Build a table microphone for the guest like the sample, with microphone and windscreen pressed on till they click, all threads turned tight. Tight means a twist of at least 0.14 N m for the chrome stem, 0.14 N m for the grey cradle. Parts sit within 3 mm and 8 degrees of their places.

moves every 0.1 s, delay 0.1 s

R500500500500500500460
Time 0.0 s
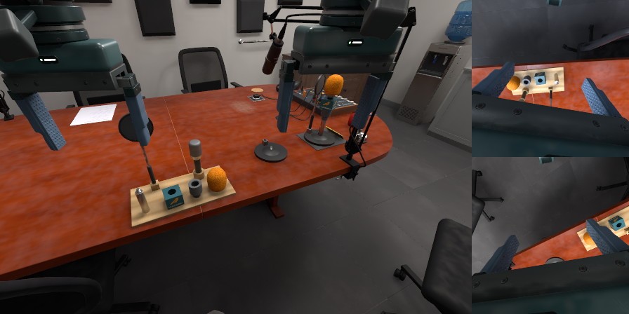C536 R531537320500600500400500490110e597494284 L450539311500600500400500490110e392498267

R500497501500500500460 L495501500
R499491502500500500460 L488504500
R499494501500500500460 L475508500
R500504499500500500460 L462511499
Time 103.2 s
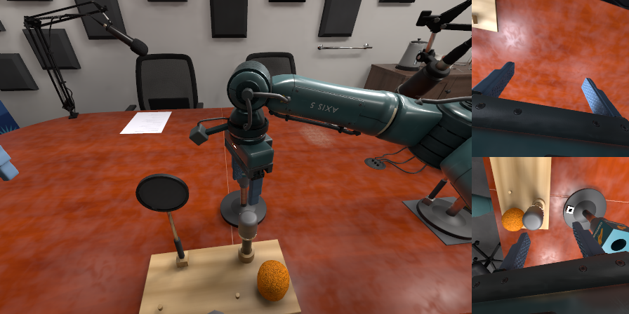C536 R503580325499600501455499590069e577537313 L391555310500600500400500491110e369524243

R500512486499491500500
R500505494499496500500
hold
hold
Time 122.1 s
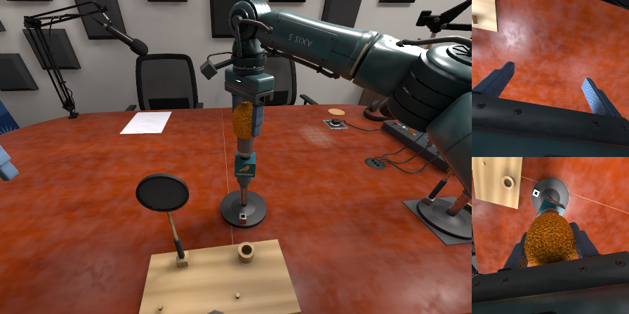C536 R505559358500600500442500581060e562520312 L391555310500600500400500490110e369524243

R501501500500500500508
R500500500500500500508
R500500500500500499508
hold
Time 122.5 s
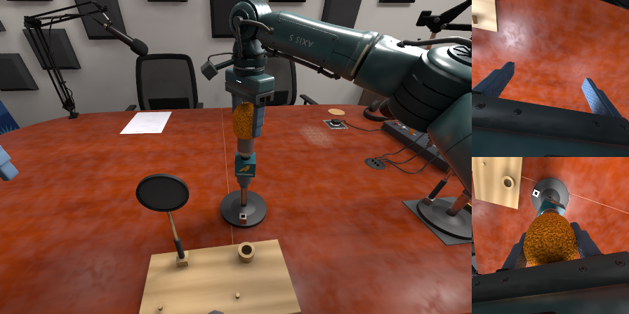C536 R505559358500600500442500581063e563520312 L391555310500600500400500490110e369524243

R500500501500500500508
hold
R500500500
R500501500500500500490
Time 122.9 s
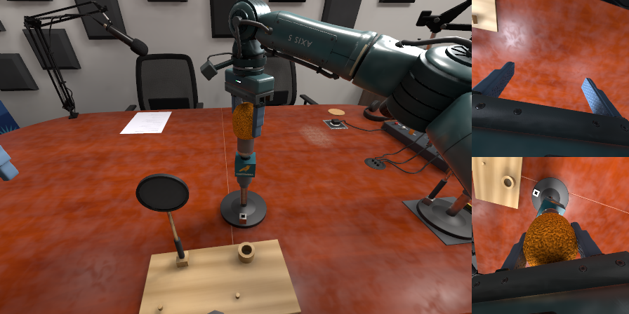C536 R505559359500600500441500581064e562520312 L391555310500600500400500490110e369524243

R500507500
R500513500
R501519500
R501520500
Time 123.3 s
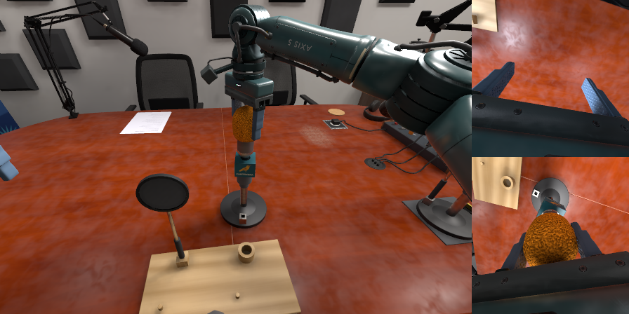C536 R505562358500600500441500581064e563521313 L391555310500600500400500491110e369524243

R500519500
R500517501
R501513501
R501511500
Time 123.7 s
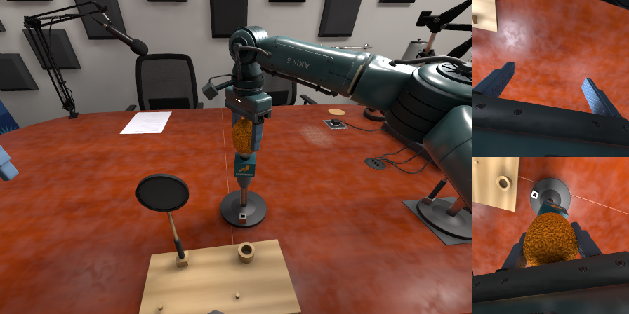C536 R505570358500600500441500581064e564525313 L391555310500600500400500491110e369524243

R501513501
R501516501
hold
hold
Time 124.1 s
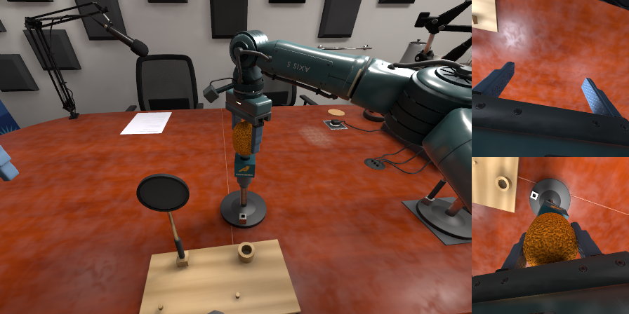C536 R505570359499600500441499581064e565526314 L391555310500600501400500491110e369524243

hold
R502509501
R502506502
R501502501
R501499501
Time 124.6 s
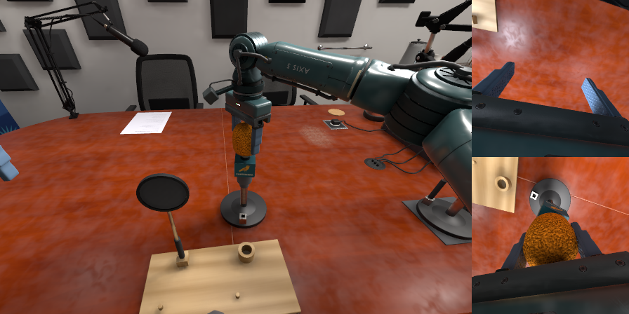C536 R505571359500600500441500581064e565526314 L391555310500600500400500490110e369524243

hold
hold
R502498501
hold
hold
R500500500
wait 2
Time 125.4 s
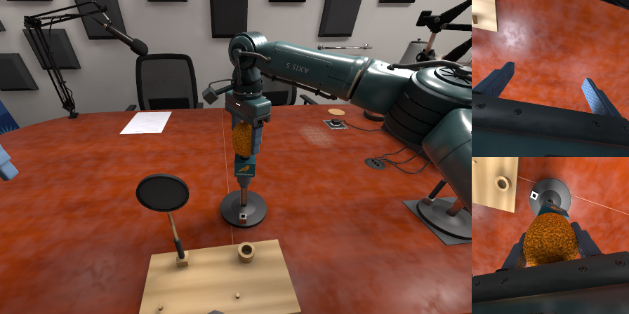C536 R504571358500600500441500581064e565526314 L391555310500600500400500491110e369524243

hold
R500500500500500500519
hold
hold
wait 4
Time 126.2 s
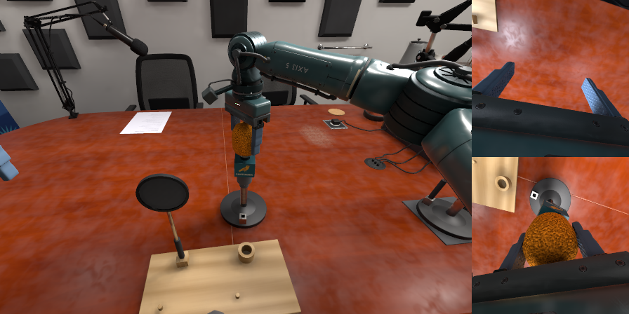C536 R504571358500600500441500581073e564525314 L391555310500600500400500490110e369524243

hold
R501497500
R501490501
R501481501
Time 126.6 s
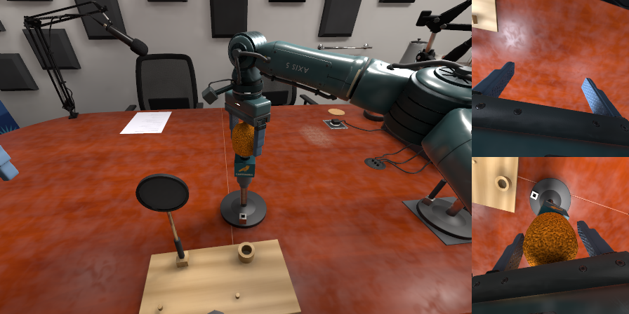C536 R505571358500600500441500581083e564525314 L391555310500600500400500490110e369524243

R500472500
R498467497501498500527
R492466490501494499500
R483471481501489498500
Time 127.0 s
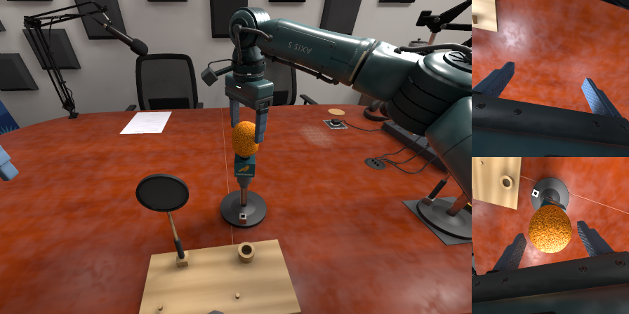C536 R505560358500600500441500580086e563520312 L391555310500600500400500490110e369524243

R471480469502482497500
R463490459503476497500e486481493
R459499454504471497500e484483494
R458505454504468497500e481491496
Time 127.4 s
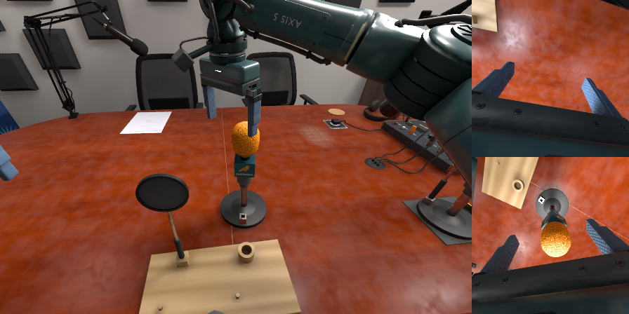C536 R494551346503600504423500563110e557513310 L391555310500600500400500490110e369524243

R457509453504465497500
R459511455505465498500
R461512458505466499500
R467511465504471500500
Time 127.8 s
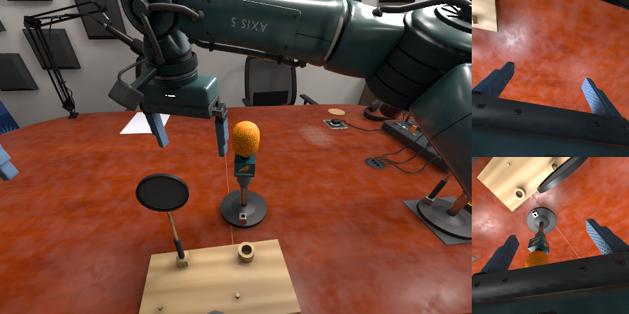C536 R476554326503599513402500519110e549511309 L391555310500600500400500491110e369524243

R477507476502480500500
R487504486501488500500
R495502494
hold
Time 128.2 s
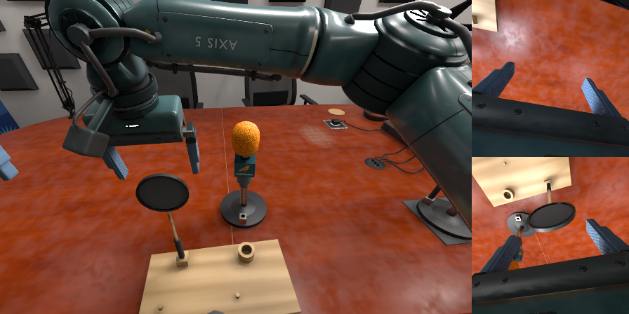C536 R466557315498598517401500487110e542511308 L391555310500600500400500491110e369524243

R500500500500500500500
hold
R500502501
R500507501
R500516501
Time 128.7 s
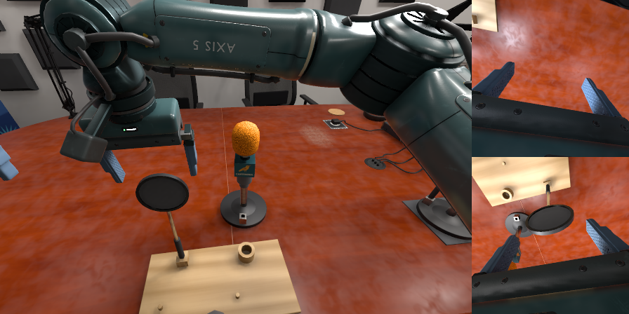C536 R465558315498598517401500486110e541512308 L391555310500600500400500491110e369524243

R500527501500500501500
R500532501
R501528501
R500520500
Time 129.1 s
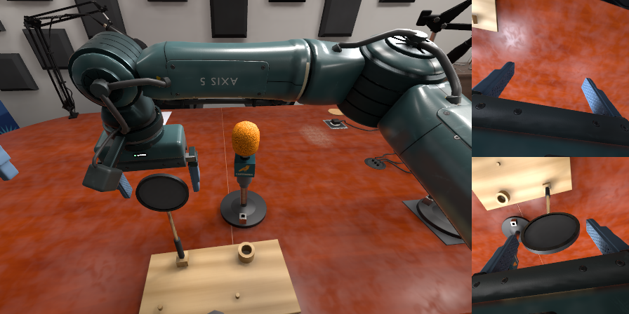C536 R465569315497598517401499486110e542516310 L391555310500600500400500490110e369524243

R500513500
R500507500
hold
hold
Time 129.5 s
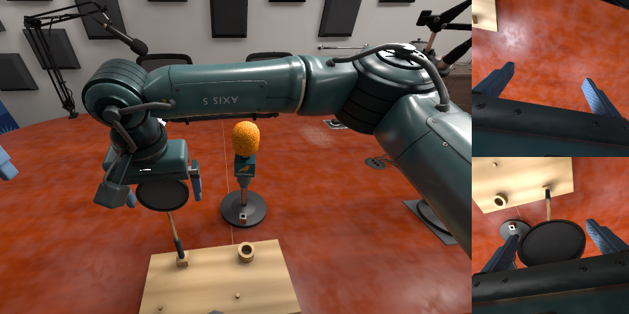C536 R465574315497598517401499486110e542519311 L391555310500600500400500490110e369524243

R500500500500500500476
hold
hold
hold
hold
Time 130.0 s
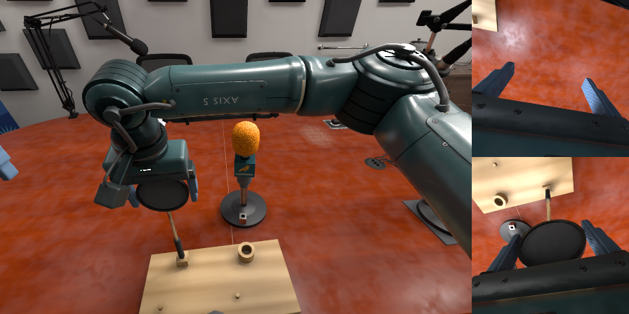C536 R465574315497598517401499486091e542519311 L391555310500600500400500490110e369524243

hold
R500500500500500500492
hold
R500500500500500500504
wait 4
R500493500
R500485500
R501476501
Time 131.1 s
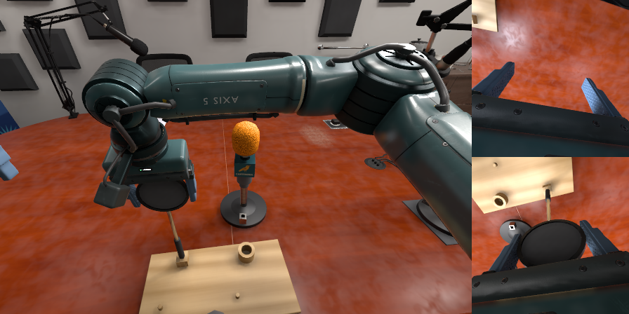C536 R465573315497598517401499486091e542519311 L391555310500600500400500491110e369524243

R505471502500501500500
R516471510500503500500
R528475518500504500500
R539486528500505500500
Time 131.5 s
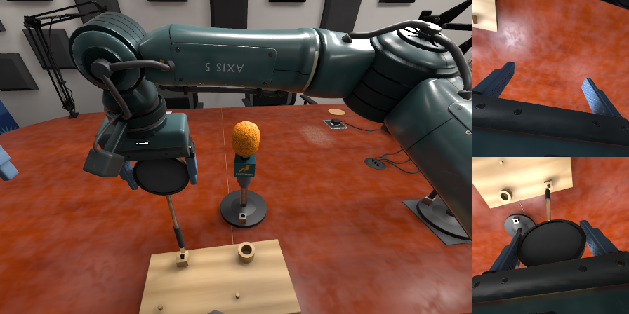C536 R468562317497598517401500488091e545514310 L391555310500600500400500491110e369524243

R546497534501506500500
R549506537500507500500
R547510537500507500500e538507500
R542511535500506499500
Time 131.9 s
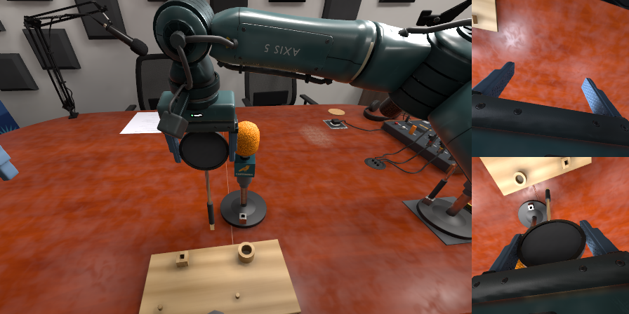C536 R486559330498598518400499496091e561515311 L391555310500600500400500491110e369524243

R537510531500506499500
R527508523499505500500
R517505514499503500500
R507502506
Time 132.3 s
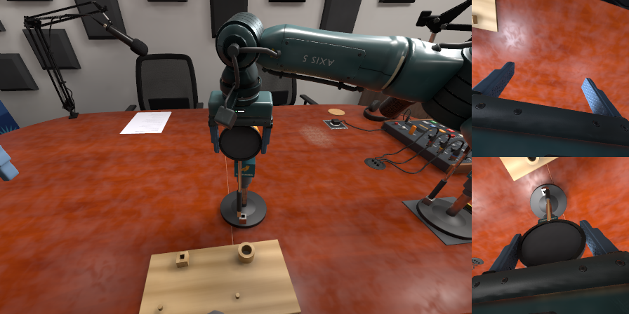C536 R502564343500599517400500505091e573519310 L391555310500600500400500491110e369524243

hold
R500500500
hold
hold
R500502500
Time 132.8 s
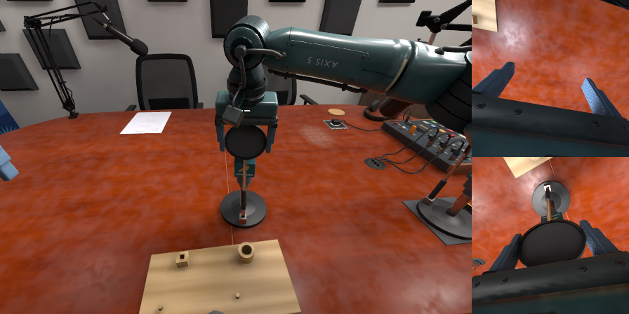C536 R504564345501599517400500505091e574519310 L391555310500600500400500490110e369524243

R500505500501500500500
R500507501
R500506501501500500500
hold
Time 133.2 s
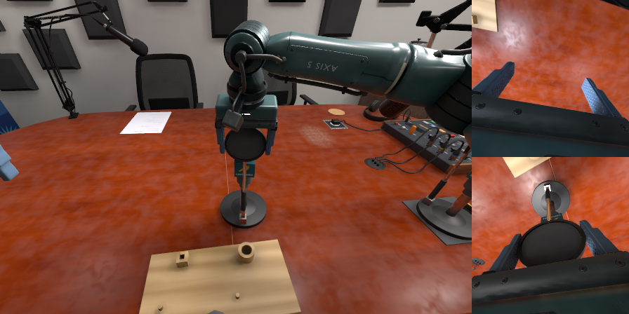C536 R504566345501598518400500505091e574520310 L391555310500600500400500490110e369524243

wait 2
R500500500
hold
R500501500
R500502500
R500504500
R500505500
R500506500
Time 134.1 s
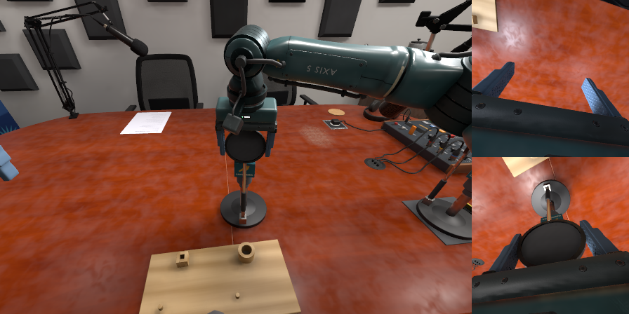C536 R504567345501598518400500505091e574521311 L391555310500600500400500491110e369524243

R500507500
hold
hold
R500502500
R500498500
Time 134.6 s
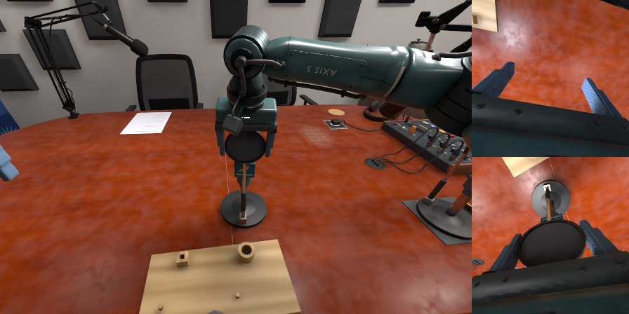C536 R504567345501598519400500505091e574521311 L391555310500600500400500491110e369524243

hold
hold
R500501500
R500503500
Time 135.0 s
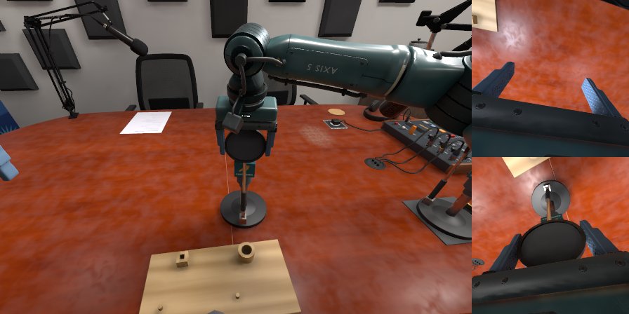C536 R504567345501598518400500505091e574520311 L391555310500600500400500490110e369524243

R500503500
R500502500
hold
hold
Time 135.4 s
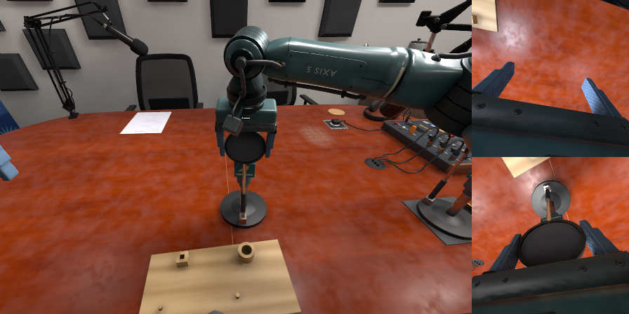C536 R504568345501598518400500505091e574521311 L391555310500600500400500490110e369524243

hold
R500505500
R500509500
R500511500
R500510500
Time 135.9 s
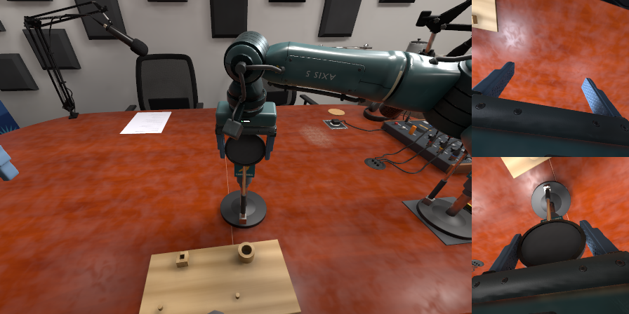C536 R504570345501598518400500505091e574522311 L391555310500600500400500491110e369524243

R500508500
R500505500
R501503500500503499500
R501501500500505500500
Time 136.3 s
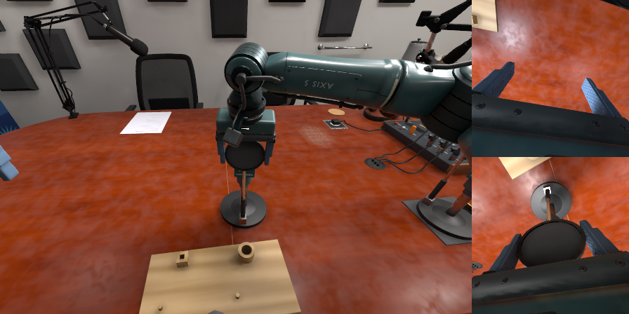C536 R504573345501598518400500505091e575523311 L391555310500600500400500491110e369524243

R501501500500504500500
hold
hold
R500501500500500499519
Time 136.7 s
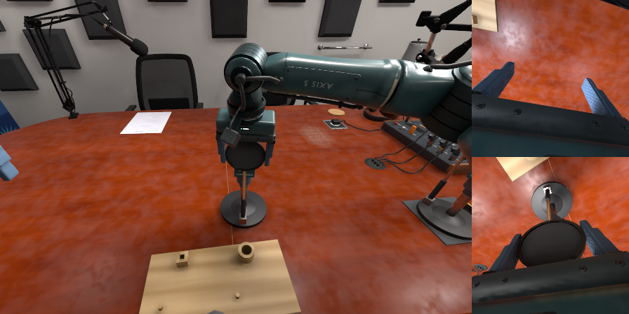C536 R504573345502598518401500510091e575523311 L391555310500600500400500491110e369524243

hold
R500501500
hold
R500499500
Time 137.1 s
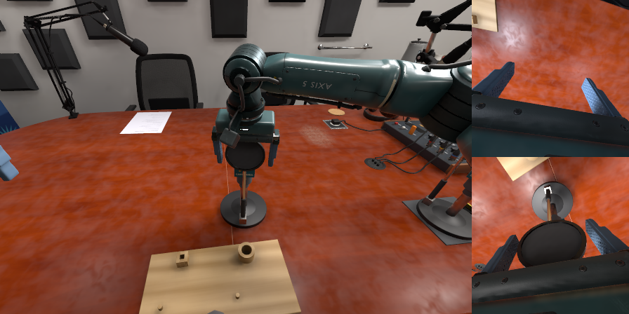C536 R504573345502598518401500510110e574523311 L391555310500600500400500490110e369524243

R500493500
R499485500
R499476500
R500469499
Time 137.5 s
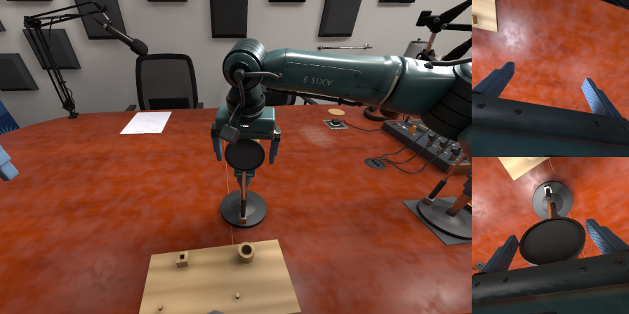C536 R504571345502598518401501510110e574522311 L391555310500600500400500490110e369524243

R499462493500501500500
R498458486500502500500
R497460475
R497467467501500500500e502478490
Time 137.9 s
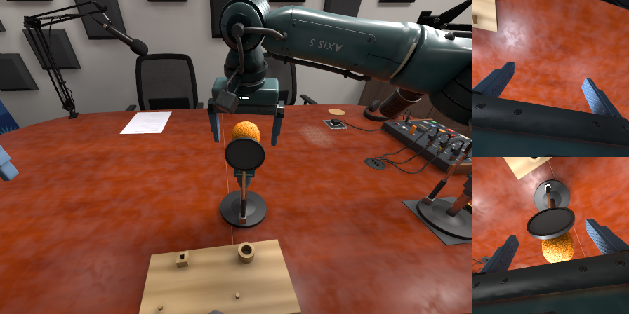C536 R503555342503598518401500512110e573515309 L391555310500600500400500490110e369524243

R497478471500499500500
R498488481499499500500
R498495491499499500500
hold
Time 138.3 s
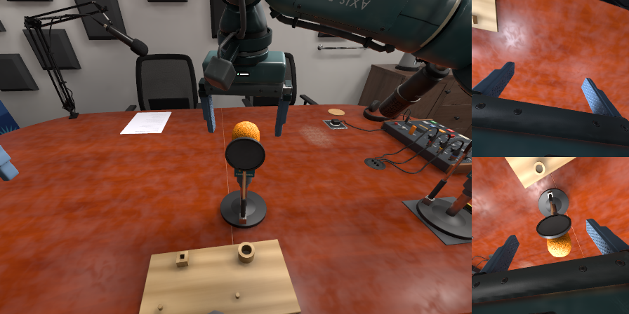C536 R502545331502598518401500511110e573508306 L391555310500600500400500491110e369524243

hold
hold
hold
hold
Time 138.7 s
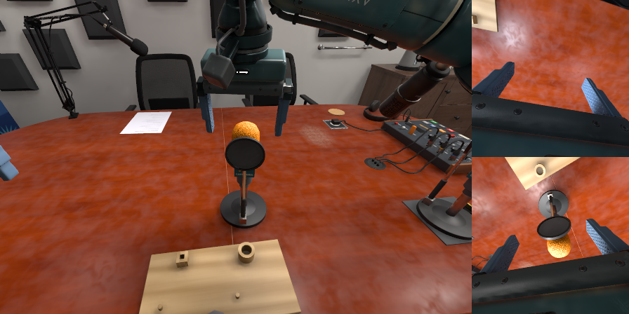C536 R502544330502598518401500511110e573508306 L391555310500600500400500491110e369524243

hold
hold
hold
hold
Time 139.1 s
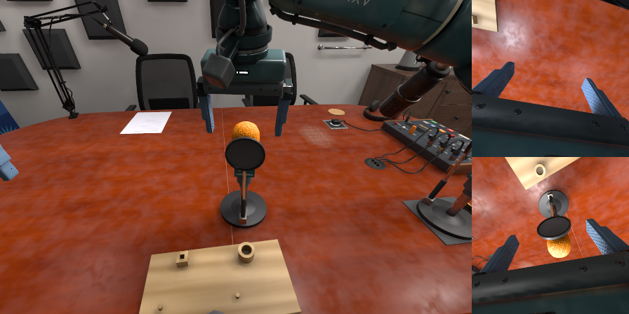C536 R502545330502598518401500511110e573508306 L391555310500600500400500491110e369524243

hold
hold
hold
hold
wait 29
done
